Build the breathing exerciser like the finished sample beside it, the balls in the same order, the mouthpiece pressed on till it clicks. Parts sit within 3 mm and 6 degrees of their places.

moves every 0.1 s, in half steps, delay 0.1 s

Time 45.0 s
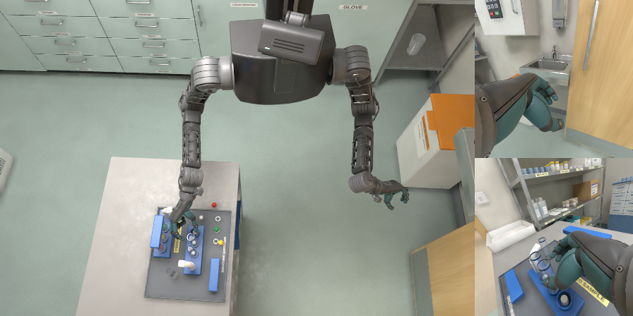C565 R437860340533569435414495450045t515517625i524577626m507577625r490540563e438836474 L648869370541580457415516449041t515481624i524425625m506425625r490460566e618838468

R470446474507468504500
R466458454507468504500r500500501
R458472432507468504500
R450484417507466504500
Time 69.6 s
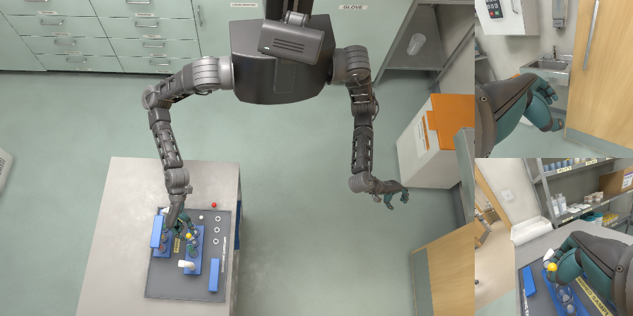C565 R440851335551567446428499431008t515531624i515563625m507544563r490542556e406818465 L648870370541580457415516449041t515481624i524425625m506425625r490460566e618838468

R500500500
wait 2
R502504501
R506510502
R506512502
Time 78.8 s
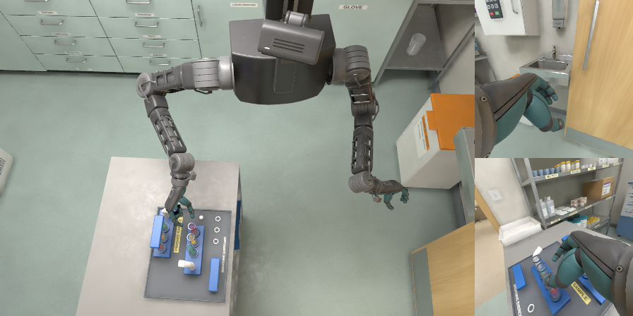C565 R438847348541572444421498439021t515521624i515572625m506543574r490540566e404812475 L648869370541580457415516449041t515481624i524425625m506425625r490460566e618838468

R518498491495536503500e567570481
R516500490495534503500e564562476
R513500492495528503500e553546479
R508500494497520501500
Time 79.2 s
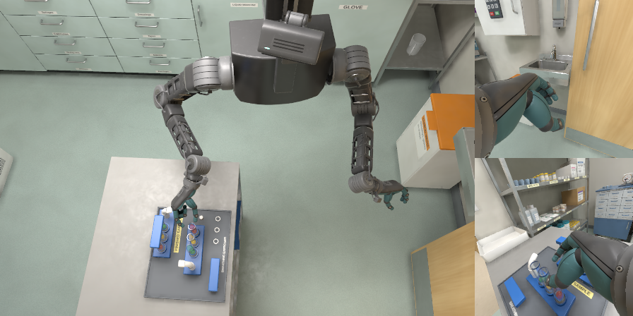C565 R440847346522570432407494464021t515521624i515572625m506543574r490540566e417826471 L648869370541580457415516449041t515481624i524425625m506425625r490460566e618838468

R503500497497510501500
hold
R500500500500500500500
hold
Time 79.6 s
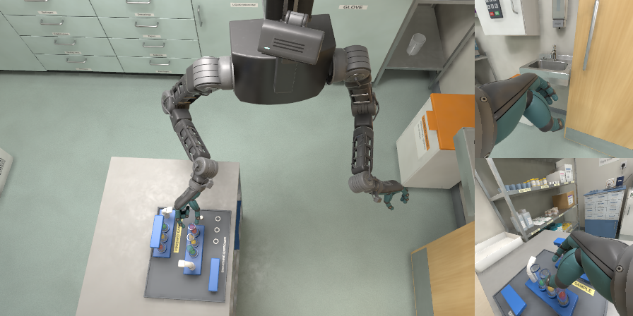C565 R441847345515568429404493473021t515521624i515572625m506543574r490540566e422830469 L648869370541580457415516449041t515481624i524425625m506425625r490460566e618838468

hold
hold
Rt500497501i500505501m499500504
Rt500487502i502515502m499503521
Rt500475501i505526501m498523542
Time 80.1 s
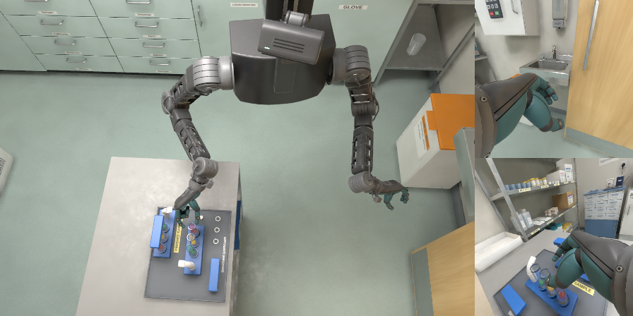C565 R441847345515569429404493473021t515521624i515572625m506543574r490540566e422830469 L648869370541580457415516449041t515481624i524425625m506425625r490460566e618838468

Rt500472498i504523499m498555544
Rt501480496i506517496m501553526
Ri504508498m502538507
Rm502516500
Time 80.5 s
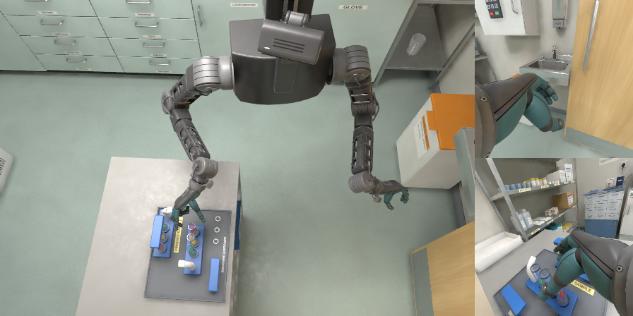C565 R441847345515569429404493473089t515491624i521601626m504590626r490540566e422830469 L648869370541580457415516449041t515481624i524425625m506425625r490460566e618838468

hold
hold
hold
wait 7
R520502490500504500500t500518502i500486501m500488500
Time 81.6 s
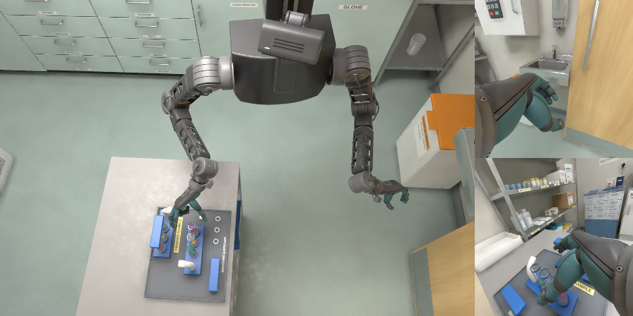C565 R441847345515569429404493473096t515488623i523606624m506606626r490540566e422830469 L648869370541580457415516449041t515481624i524425625m506425625r490460566e618838468

R545504476497510501500
R575508461497516501500t499515501i500488500m500489500e573550435
R594516454497520501500t499511500i501490500m500489500e590550421
R594528448497520501500t500506500i500490500m500489500e596540421
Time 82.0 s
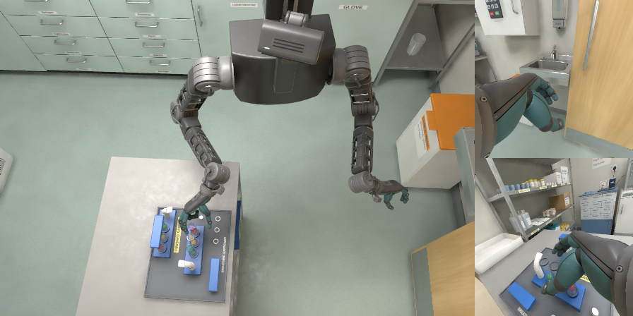C565 R452848340509568427402492481071t515506625i523590626m506593626r490540566e431836462 L648870370541580457415516449041t515481624i524425625m506425625r490460566e618838468

R583542448497518501500t500505500i500496500m500494500e591528430
R558560449497518501500i500497500m500495500e570516438
R533574449497516501500t500503500i500499500m500498500e533502435
R506586447497516501500t500501500m500497500e517496438
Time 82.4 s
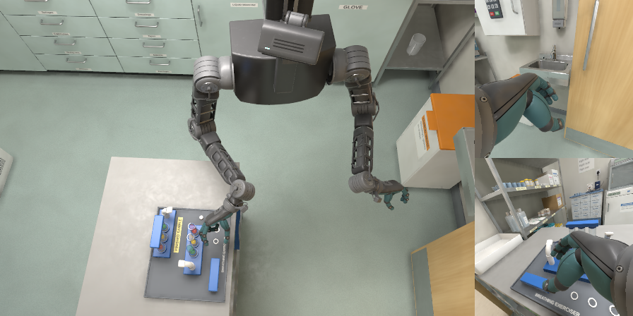C565 R466856330499567426401491494057t515511625i524583626m506584626r490540566e449843447 L648869370541580457415516449041t515481624i524425625m506425625r490460566e618838468

R486590450497516501500t500503499i500498499m500498499e510492440
R483578461498512499500t500499500i500499500e502490448
R484554472500508500500t500499500e497492461
R488528486500504500500i500501500m500501500
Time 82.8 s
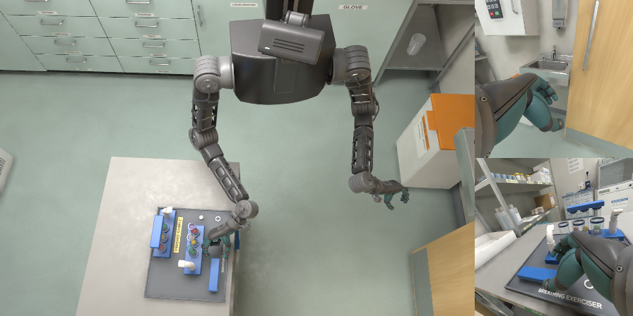C565 R465873320490565425401490505052t515514624i524580625m506581625r490540566e452841434 L648869370541580457415516449041t515481624i524425625m506425625r490460566e618838468

hold
hold
hold
hold
R499512489t500505500i500495500m500495500
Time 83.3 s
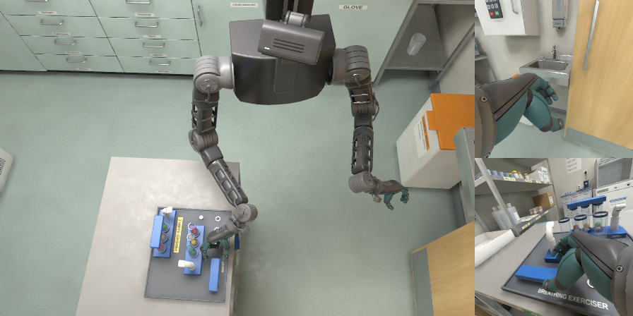C565 R464877318489565425401490507054t515513624i524581625m506582625r490540566e452841432 L648869370541580457415516449041t515481624i524425625m506425625r490460566e618838468

R496526478
R495536469500502500500t500501500i500499500m500499500
R495536469t500504500i500498500m500499500r500500499
R496526478t500504500i500496500m500496500r500499500
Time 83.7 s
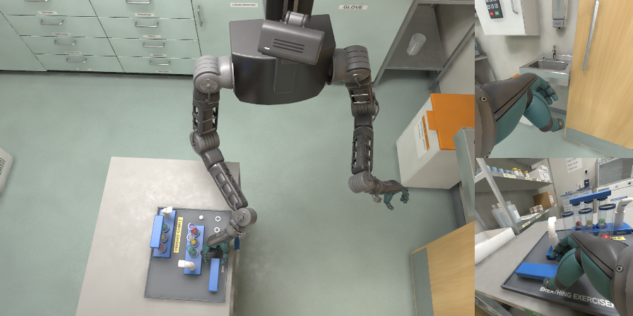C565 R463881314489565425401491507046t515516624i524577625m506578625r490540566e454840429 L648869370541580457415516449041t515481624i524425625m506425625r490460566e618838468

R498514487r500500501
Rt500504500i500495500m500496500r500500501
Rt500504500i500496500m500496500
Rt500504500i500496500m500496500
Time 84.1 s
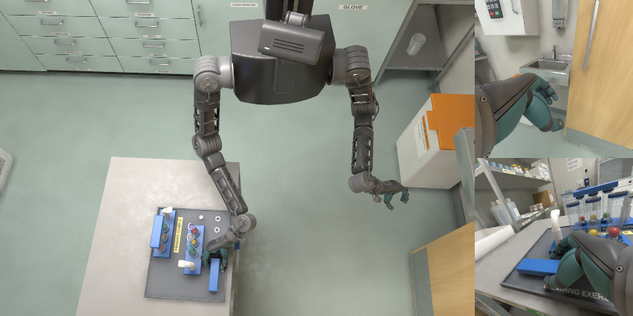C565 R463885311488565425401490507038t515520625i524573625m506574625r490540567e456839425 L648869370541580457415516449041t515481624i524425625m506425625r490460566e618838468

Rt500499500i500501500m500496500
Rt500499500i500501500m500496500
Rt500504499i500498500m501500500r500500499
R500498500t501512498i500495499m500499499r500500498
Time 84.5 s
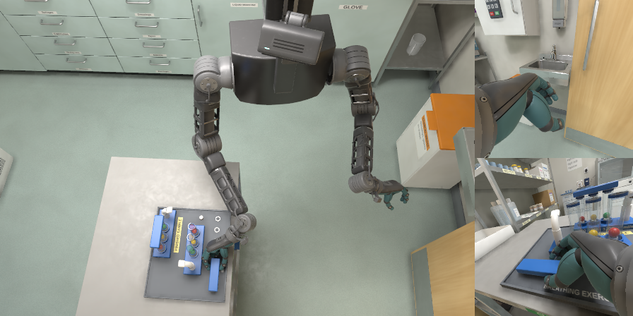C565 R463885311488565425401491507035t515520625i524572625m506569625r490540567e456839425 L648869370541580457415516449041t515481624i524425625m506425625r490460566e618838468

R500482500t501517496i499493498m500496498r500500497
R501462503t501515497i499493499m499493498r500500497
R507434513i499492499r500500497
R509414526m500493498r500500497e478502523
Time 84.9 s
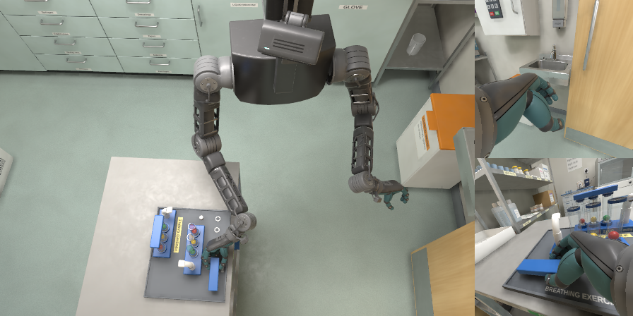C565 R463882311488565425401490507031t515524624i524571625m506570625r490540564e455839426 L648869370541580457415516449041t515481624i524425625m506425625r490460566e618838468

R508404540500498500500r500500497
R501406551r500500497
R483412560
R466420563r500501497
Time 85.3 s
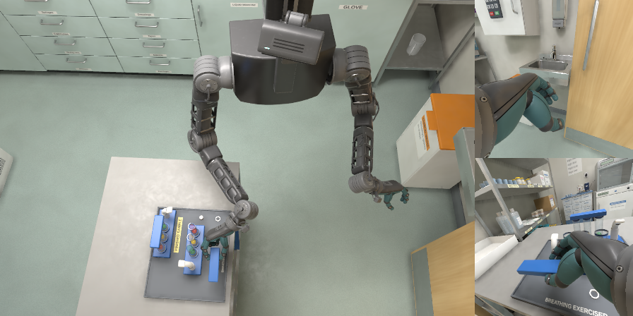C565 R464863319489565425401491506031t515524624i524570626m506570625r490540560e450840433 L648869370541580457415516449041t515481624i524425625m506425625r490460566e618838468

R447434563e442494551
R437450562
R431474560500498500500r500501499
R435496555
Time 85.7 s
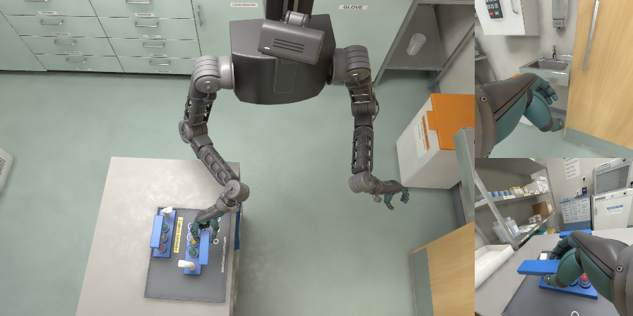C565 R454849332489565425401491506031t515524624i524570626m506570625r490541557e439839443 L648869370541580457415516449041t515481624i524425625m506425625r490460566e618838468

R446512544
R459518529t502514497r500501499
R479514514
hold
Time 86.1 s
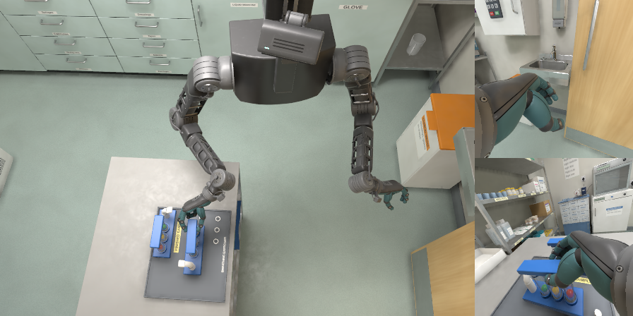C565 R443849341490565425401491505031t515524624i524570626m506570625r490542556e430836455 L648870370541580457415516450041t515481624i524425625m506425625r490460566e618838468

R500500500
hold
hold
R500504500496502501500e494498500
R500506500492502500500e495498503
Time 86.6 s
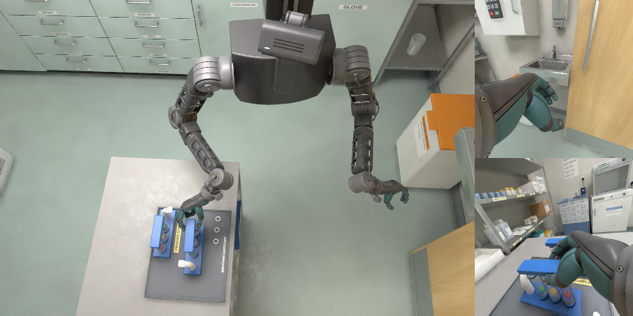C565 R442850342490565425401491505031t515524624i524570626m506570625r490543555e430836456 L648869370541580457415516449041t515481624i524425625m506425625r490460566e618838468

R499508502492502500500
R499508502494502500500
R500512500
R500514500498500499500
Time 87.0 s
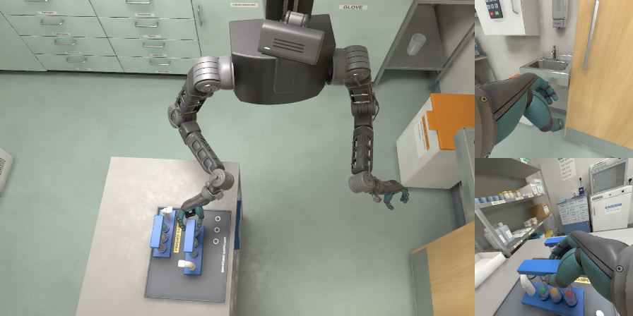C565 R441852342489561422401491507031t515524624i524570626m506570625r490543555e429836457 L648869370541580457415516449041t515481624i524425625m506425625r490460566e618838468

R500516500
R500516500
R500510500
R500504500
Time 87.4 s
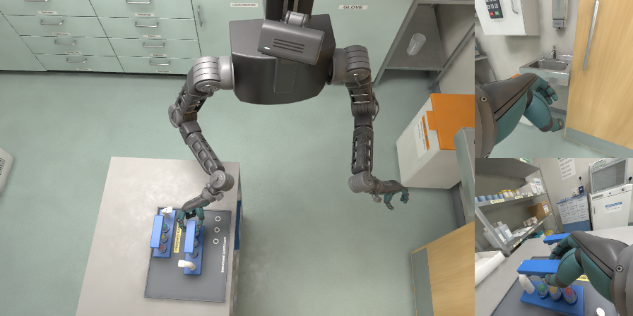C565 R441855342489560421401491507031t515524624i524570626m506570625r490543555e430836458 L648869370541580457415516449041t515481624i524425625m506425625r490460566e618838468

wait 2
R500500500t501510498i500495499m500495499
R500502500t500504500i500498500m500498500
Rt500499500i500501500m500501500
R499500502t500497500i500503500m500503500
R501490511t500495500i500505500m500505500
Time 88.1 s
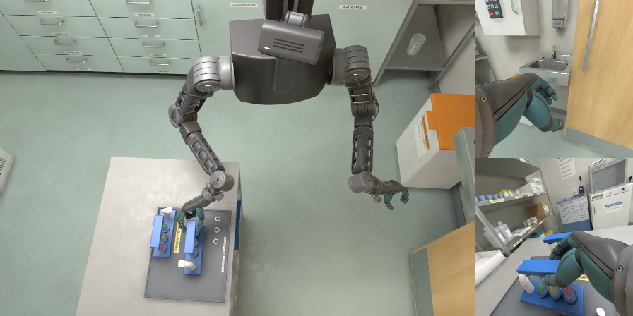C565 R441855342489560421401491507034t515522625i524572626m507571625r490543555e430836458 L648869370541580457415516449041t515481624i524425625m506425625r490460566e618838468

R500478521t500492500i500507500m500508500r500498505
R499466535t500495500i500505500m500505500r500499505
R502462547t500496500i500504500m500504500r500499505e481486534
R505476558t500489500i500511500m500511500r500499506e481482542
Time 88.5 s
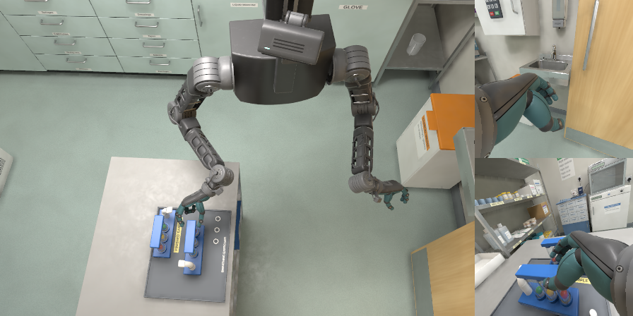C565 R441851346489560421401491507047t515515625i524578626m507578625r490541559e429835461 L648869370541580457415516449041t515481624i524425625m506425625r490460566e618838468

R509498566e485480554
R513526579e489478568
R516546591r500500502e489472576
R514554597r500500501e491466577
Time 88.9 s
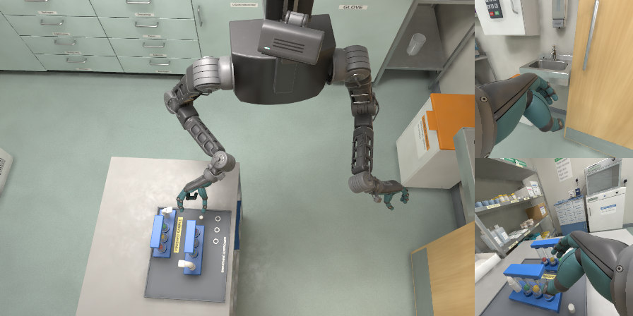C565 R443852362489560421401491507068t515505625i524589626m507589625r490540565e425831472 L648870370541580457415516449041t515481624i524425625m506425625r490460566e618838468

R513552592e491462568
R510544574e495468551
R507532552e496478534
R502516526
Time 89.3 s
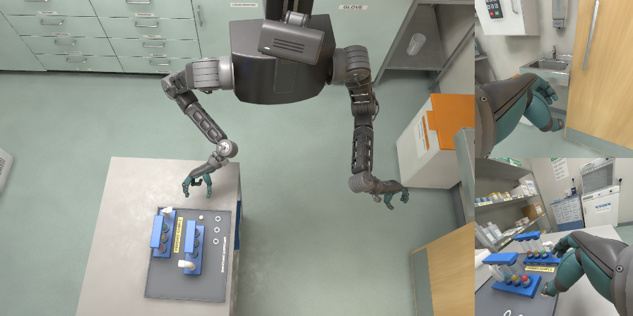C565 R445861380489560421401491507069t515504625i524589626m507589625r490540566e423824486 L648869370541580457415516449041t515481624i524425625m506425625r490460566e618838468

R501506509
hold
hold
hold
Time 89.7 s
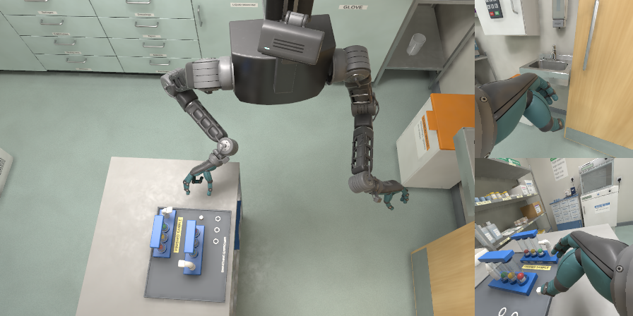C565 R446863382489560421401491507069t515504625i524589626m507589625r490540566e423822489 L648869370541580457415516449041t515481624i524425625m506425625r490460566e618838468

hold
hold
hold
hold
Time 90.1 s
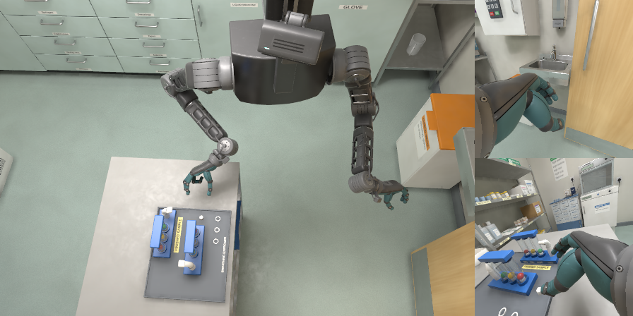C565 R446863382489560421401491507069t515504625i524589626m507589625r490540566e423822488 L648869370541580457415516449041t515481624i524425625m506425625r490460566e618838468

hold
hold
hold
hold
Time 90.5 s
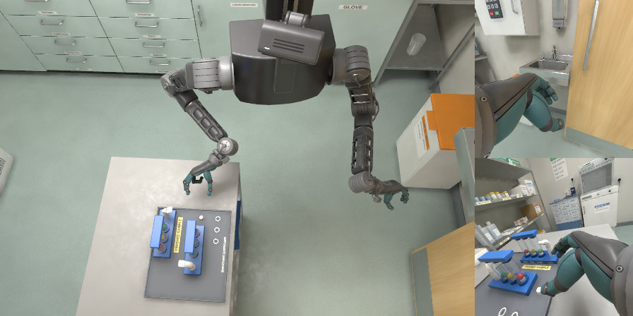C565 R446863382489560421401491507069t515504625i524589626m507589625r490540566e423822488 L648869370541580457415516449041t515481624i524425625m506425625r490460566e618838468

done
